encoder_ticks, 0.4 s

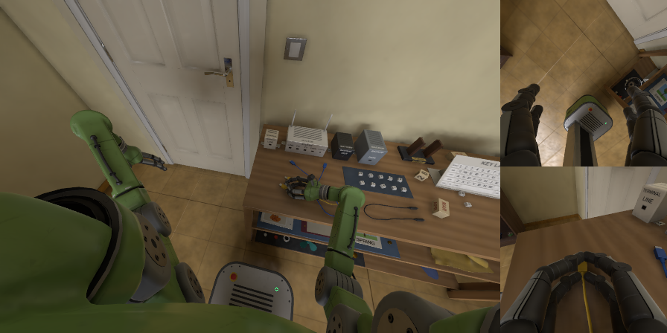R joints 12 -5 25 79 94 -107 45, 527 -66 28, 28 83 -49, 95 -32 0, 0, tips 18 -3 146, 18 6 146, -18 7 147, -18 -11 148. L joints 49 -16 95 40 72 -157 155, 367 509 163, 8 0 -100, 70 -71 5, 126, tips 18 74 147, 18 -74 147, -18 -74 147, -18 74 147. Torso joints 589. Base. Camera 103 18 707, 58 14 -80, 23 -97 0
2180,1993,2327,2944,3119,835,2557,0,18,-3,146,18,6,146,-18,7,147,-18,-11,148,2610,1867,3134,2498,2864,260,3811,126,18,74,147,18,-74,147,-18,-74,147,-18,74,147,589,0,0,2048

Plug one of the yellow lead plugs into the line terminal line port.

2156,1969,2396,3002,3092,803,2686,0,18,28,122,18,-39,109,-18,-39,108,-18,37,108,2611,1866,3135,2498,2864,260,3811,126,18,74,147,18,-74,147,-18,-74,147,-18,74,147,589,0,0,2048
